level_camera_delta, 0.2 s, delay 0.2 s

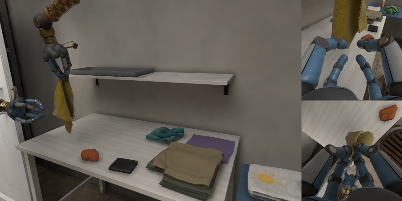R -475 134 1097, 15 97 20, -58 25 -77, 2, tips 0 -11 179, 13 2 180, 2 11 183, -12 -4 181. L -644 337 1092, 98 20 -6, 11 -71 -70, 39, tips 0 31 178, 28 0 178, 0 -28 177, -29 0 177. Base. Camera 545, -1 25 97, 100 3 0

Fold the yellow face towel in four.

R501501510501482500498t500517490i474497483m498469481r528504481 L504497498492501497505t500501500i504500501m500496501r496500501 B500500500
